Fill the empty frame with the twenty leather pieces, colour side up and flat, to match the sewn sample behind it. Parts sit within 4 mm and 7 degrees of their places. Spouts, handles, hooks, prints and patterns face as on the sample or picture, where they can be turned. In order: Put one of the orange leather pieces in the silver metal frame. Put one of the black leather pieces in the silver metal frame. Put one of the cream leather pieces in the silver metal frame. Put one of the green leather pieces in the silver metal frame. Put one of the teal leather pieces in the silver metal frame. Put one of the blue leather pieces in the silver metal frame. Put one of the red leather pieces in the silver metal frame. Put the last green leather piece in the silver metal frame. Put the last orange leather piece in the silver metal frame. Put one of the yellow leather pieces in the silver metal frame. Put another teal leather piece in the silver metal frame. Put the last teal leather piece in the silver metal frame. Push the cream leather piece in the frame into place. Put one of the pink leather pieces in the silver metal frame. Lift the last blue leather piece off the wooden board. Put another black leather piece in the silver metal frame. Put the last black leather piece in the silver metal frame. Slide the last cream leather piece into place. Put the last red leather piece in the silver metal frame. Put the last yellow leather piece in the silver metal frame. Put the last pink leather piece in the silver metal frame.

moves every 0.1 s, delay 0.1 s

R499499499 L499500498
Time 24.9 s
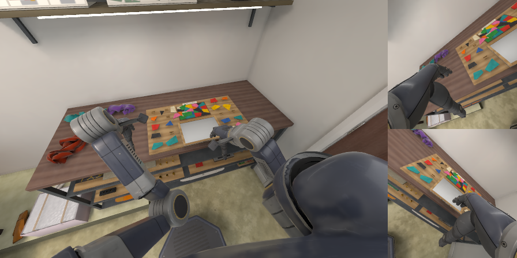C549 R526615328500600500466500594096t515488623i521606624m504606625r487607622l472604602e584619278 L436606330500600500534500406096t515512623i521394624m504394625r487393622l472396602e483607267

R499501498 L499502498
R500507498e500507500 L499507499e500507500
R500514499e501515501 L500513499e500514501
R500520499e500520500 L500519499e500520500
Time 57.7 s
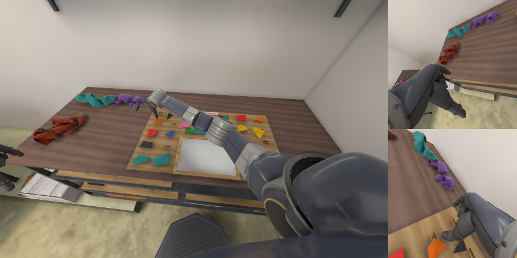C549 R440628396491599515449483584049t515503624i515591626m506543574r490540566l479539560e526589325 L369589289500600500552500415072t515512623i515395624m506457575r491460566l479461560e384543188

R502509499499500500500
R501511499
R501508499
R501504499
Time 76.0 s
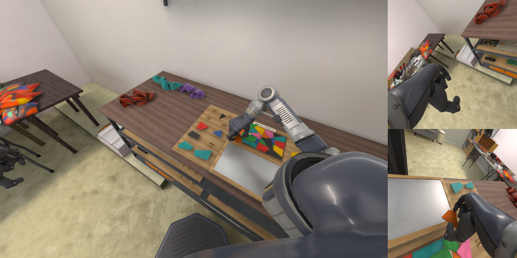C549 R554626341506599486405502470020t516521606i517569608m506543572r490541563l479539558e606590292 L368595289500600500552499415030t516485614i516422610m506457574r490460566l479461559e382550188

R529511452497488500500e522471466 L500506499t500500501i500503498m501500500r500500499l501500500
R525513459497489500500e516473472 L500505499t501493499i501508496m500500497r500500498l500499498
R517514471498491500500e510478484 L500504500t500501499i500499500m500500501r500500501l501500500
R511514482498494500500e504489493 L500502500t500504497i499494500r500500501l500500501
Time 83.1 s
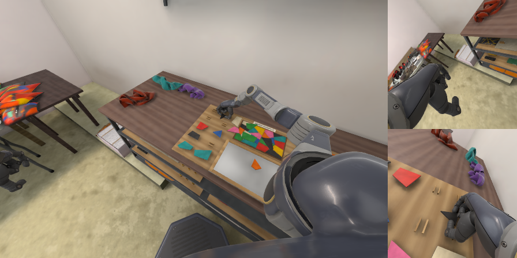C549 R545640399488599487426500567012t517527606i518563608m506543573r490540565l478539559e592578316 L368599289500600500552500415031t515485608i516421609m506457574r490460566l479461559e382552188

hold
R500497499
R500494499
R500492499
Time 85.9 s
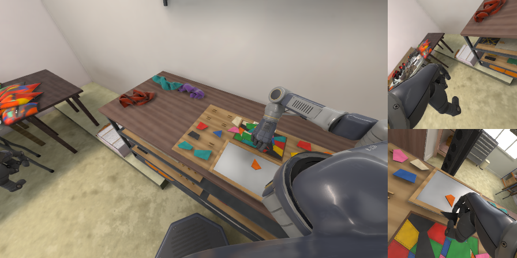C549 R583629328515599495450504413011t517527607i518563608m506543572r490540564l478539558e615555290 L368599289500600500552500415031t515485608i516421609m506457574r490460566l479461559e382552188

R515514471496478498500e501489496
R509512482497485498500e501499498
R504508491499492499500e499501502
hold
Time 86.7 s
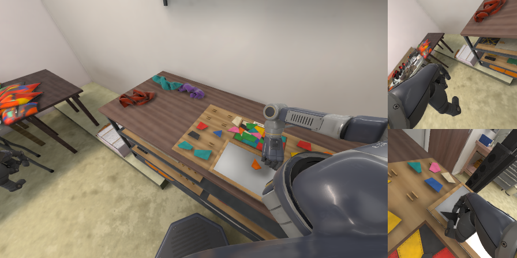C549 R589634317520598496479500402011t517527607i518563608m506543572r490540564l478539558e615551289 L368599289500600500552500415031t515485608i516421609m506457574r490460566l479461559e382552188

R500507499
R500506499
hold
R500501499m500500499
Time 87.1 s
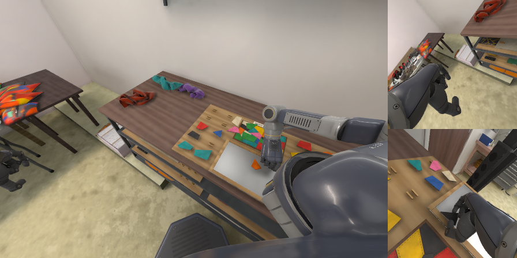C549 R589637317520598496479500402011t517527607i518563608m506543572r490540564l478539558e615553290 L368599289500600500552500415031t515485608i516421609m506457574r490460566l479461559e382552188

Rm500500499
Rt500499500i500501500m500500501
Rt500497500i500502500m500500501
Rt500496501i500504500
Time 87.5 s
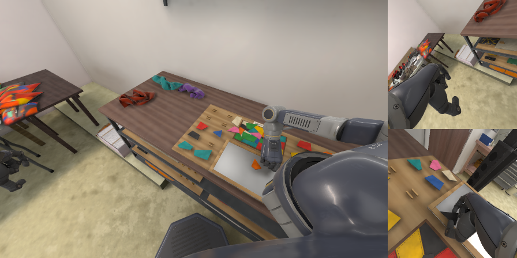C549 R589637317520598496479500402012t517527607i518563608m506543572r490540564l478539558e615553290 L368599289500600500552500415031t515485608i516421609m506457574r490460566l479461559e382552188

Rt499495500i499507500r500500501l500500501
Rt499498500m500500501
Rr500500501
Rm500500501r500500501l501500501
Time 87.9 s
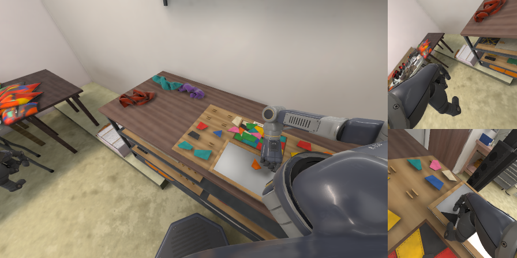C549 R589637317520598496479500402020t517522607i517571608m506543573r490540565l478539559e615553290 L368599289500600500552500415031t515485608i516421609m506457574r490460566l479461559e382552188

R501496499m500500501
R500491501t500497500i500504500
R495482507501506502500t498489506i498512507
R489475516502513504500t498486513i498518517
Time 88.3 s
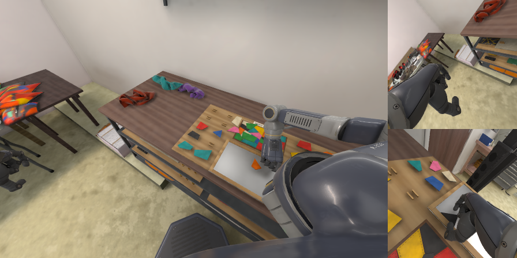C549 R589634318519598496478500402023t516520607i517574609m506543574r490540566l479539559e615552289 L368599289500600500552500415031t515485608i516421609m506457574r490460566l479461559e382552188

R482476528503519505500t500484516i499512515e496496509
R475481538503522506500t501490511e492500518
R470486545503524507500t502497504i501502501e490506522
R468490549502526508500t500500501i500502500e488511524
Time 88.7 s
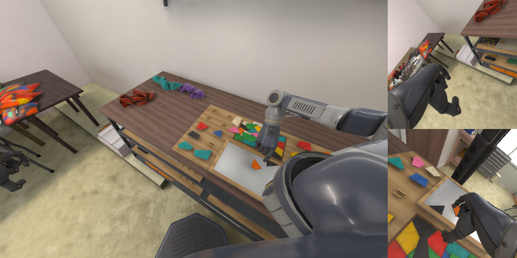C549 R579625332510599496450501413048t516503624i515589625m506543574r490540566l479539559e612552296 L368599289500600500552500415031t515485608i516421609m506457574r490460566l479461559e382552188

R467493551501527508500t500499500e485513527 L500499499
R466497552501527507500t499499500e484515527
R466500552500526507500t499499500e481516525
R466504550500526507500e480518525
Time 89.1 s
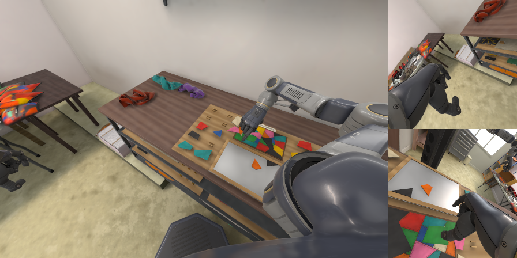C549 R564622355497600495420495440049t516503625i515591625m506543574r490540566l479539559e605558308 L368599289500600500552500415031t515485608i516421609m506457574r490460566l479461559e382552188

R470508545499524507500e480518522
R475510538499521506500e482517518
R483513527499516504500e486514512
R490514515500511503500
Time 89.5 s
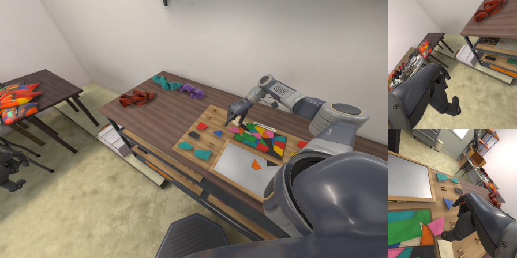C549 R552625372487599495406486468050t515502625i515591625m506543574r490540566l479539559e598564314 L368599289500600500552500415031t515485608i516421609m506457574r490460566l479461559e382552187

R496509506500506501500
hold
hold
hold
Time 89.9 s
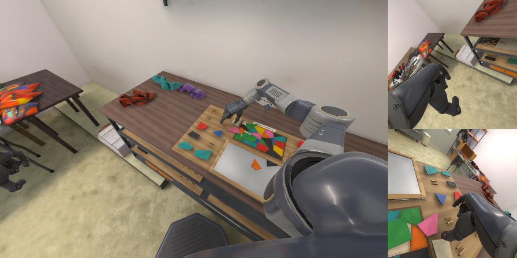C549 R549629376484599496404483478050t515502625i515591625m506543574r490540566l479539559e596567316 L368599289500600500552500415031t515485608i516421609m506457574r490460566l479461559e382552187

R500505498501499500500
R499511497
R500511497
R500508498
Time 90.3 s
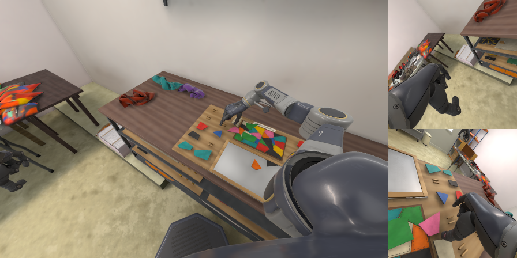C549 R548633376484599496404483477050t515502625i515591625m506543574r490540566l479539559e596569315 L368599289500600500552500415031t515485608i516421609m506457574r490460566l479461559e382552188

R500504499
R500501499
R501500499
R502500501
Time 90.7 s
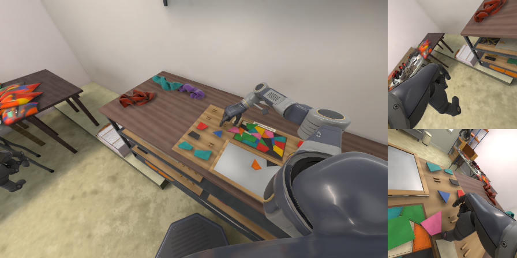C549 R549634376484599496404484477050t515502625i515591625m506543574r490540566l479539559e596570315 L368599289500600500552500415031t515485608i516421609m506457574r490460566l479461559e382552188

R504499503
R504499505501500501500
R504500507
R504500507500500500500
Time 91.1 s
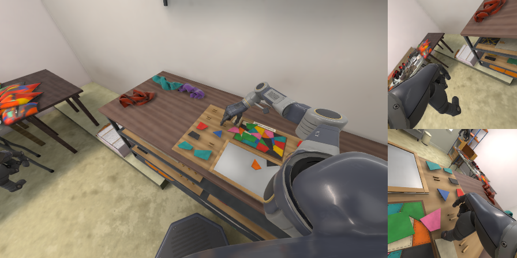C549 R550634378483599497404483477049t516503625i515591625m506543574r490540566l479539559e594571317 L368599289500600500552500415031t515485608i516421609m506457574r490460566l479461559e382552188

R505500506
R505500506
R505500506
R504499506t499499499
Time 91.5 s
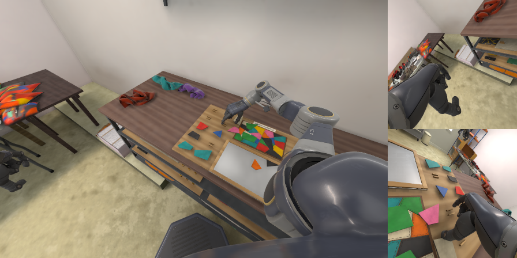C549 R552634381484599497404483477049t516503625i515591625m506543574r490540566l479539559e592571319 L368599289500600500552500415031t515485608i516421609m506457574r490460566l479461559e382552188

Rt498499499
R501499501
R500495499t500500501
R499489500t501500500
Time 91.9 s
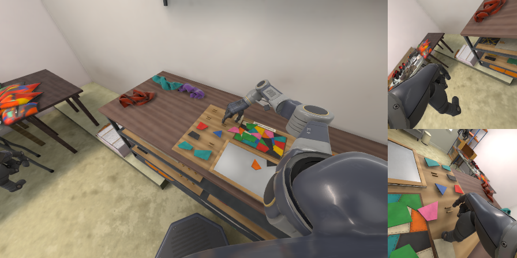C549 R553633382484599497404483477050t514502624i515591625m506543574r490540566l479539559e589570320 L368599289500600500552500415031t515485608i516421609m506457574r490460566l479461559e382552187

R498479508
R496472515
R496480511
R498493503
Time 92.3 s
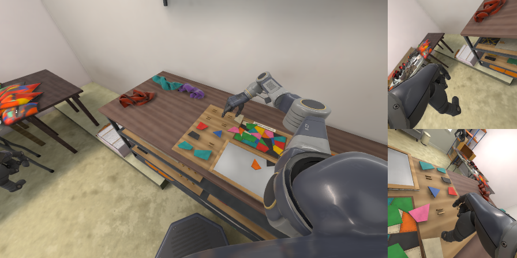C549 R551624387483599497404483477050t515503624i515591625m506543574r490540566l479539559e586567323 L368599289500600500552500415031t515485608i516421609m506457574r490460566l479461559e382552188

hold
hold
hold
hold
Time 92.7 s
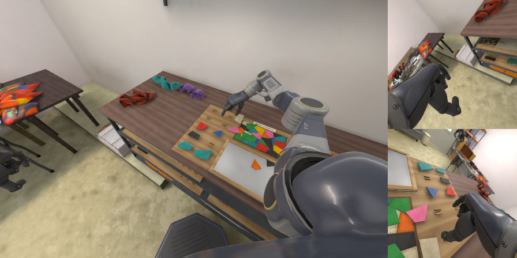C549 R551624387484599497404483477050t515502624i515591625m506543574r490540566l479539559e585567324 L368599289500600500552500415031t515485608i516421609m506457574r490460566l479461559e382552187

R511495499499507497500e510491496
R525491499497515493500
R543492497496524489500
R555497496496531486500
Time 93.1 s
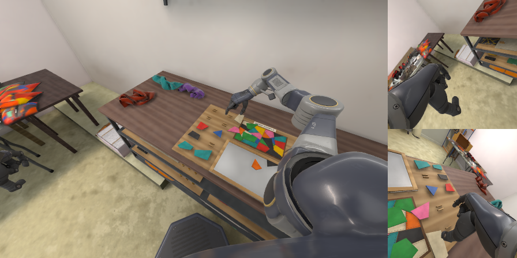C549 R562621387493600495400493498050t515502624i515591625m506543574r490540566l479539559e594561318 L368599289500600500552500415031t515485608i516421609m506457574r490460566l479461559e382552187

R558504497498533485500
R551511498499530485500e522485476 Le499500502
R535516499500523488500e514489483
R519516499501516492500e508494490
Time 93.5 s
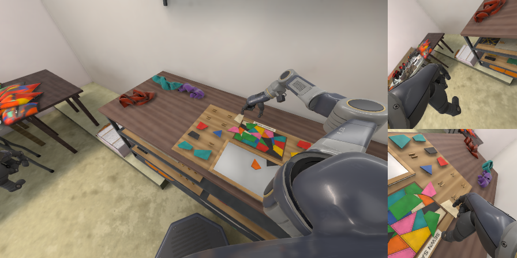C549 R583625387510599492408512538050t515502624i515591625m506543574r490540566l479539559e603557310 L368599289500600500552500415031t515485608i516421609m506457574r490460566l479461559e382552188

R508511499501508496500e504499494
hold
R500499499500500499500
hold
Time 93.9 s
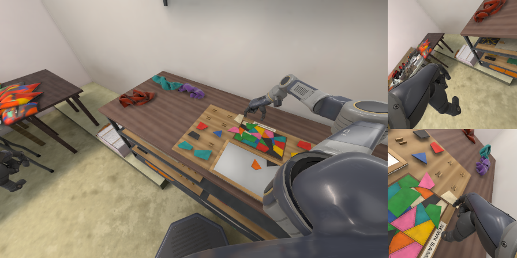C549 R586629386514599492414516548050t515502624i515591625m506543574r490540566l479539559e605556307 L368599289500600500552500415031t515485608i516421609m506457574r490460566l479461559e382552188

R499499499500500500500
R499500499
R499505498
R498509496
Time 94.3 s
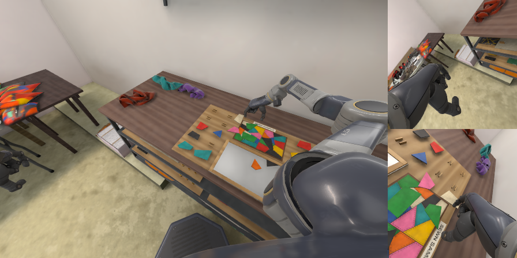C549 R586629386515599492414517548050t515502624i515591625m506543574r490540566l479539559e605556307 L368599289500600500552500415031t515485608i516421609m506457574r490460566l479461559e382552188

R499509497
R500507498
R499504499
hold
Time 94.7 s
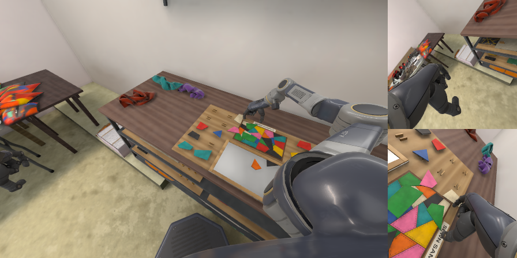C549 R586633386515599492414517548050t515502624i515591625m506543574r490540566l479539559e606558306 L368599289500600500552500415031t515485608i516421609m506457574r490460566l479461559e382552188

R498499500
R496499501
R494499502
R492499501
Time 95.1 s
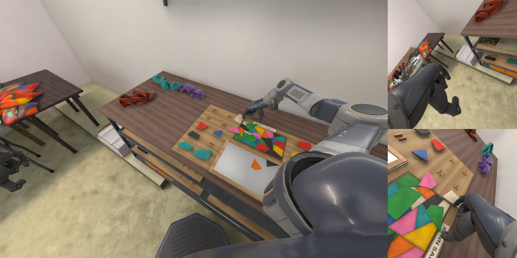C549 R584633387515599492414517548050t515502624i515591625m506543574r490540566l479539559e605558307 L368599289500600500552500415031t515485608i516421609m506457574r490460566l479461559e382552188

R492499500
R492499500500500499500
hold
R499499499
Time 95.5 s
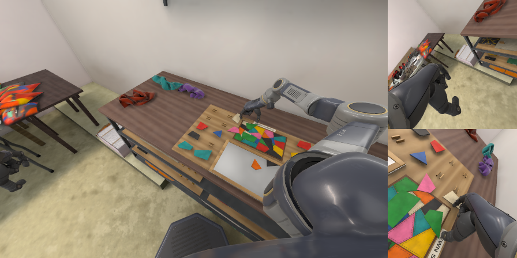C549 R581633387515598492414518548050t515502624i515591625m506543574r490540566l479539559e604558308 L368599289500600500552500415031t515485608i516421609m506457574r490460566l479461559e382552188

R501495499
R502489500
R506479507e495490505
R509472513e490488513
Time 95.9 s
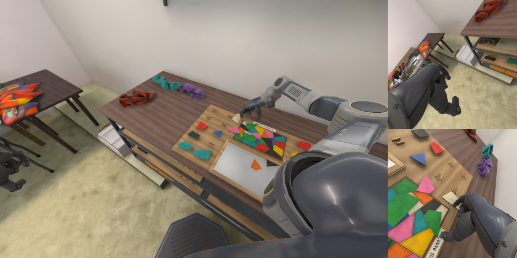C549 R582628388515598492414517548050t515502624i515591625m506543574r490540566l479539559e604556309 L368599289500600500552500415031t515485608i516421609m506457574r490460566l479461559e382552188

R505480510
R502493503
hold
hold
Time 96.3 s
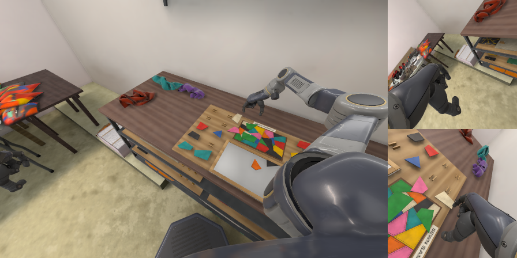C549 R584624391515598492414518548050t515502624i515591625m506543574r490540566l479539559e602554311 L368599289500600500552500415031t515485608i516421609m506457574r490460566l479461559e382552188

R494499500501502501500t500502499i500497496
R487499502503505503500t501507494i501487483
R479505504505507504500t501512485i501488483
R473512506506509505500t500510484i500498492
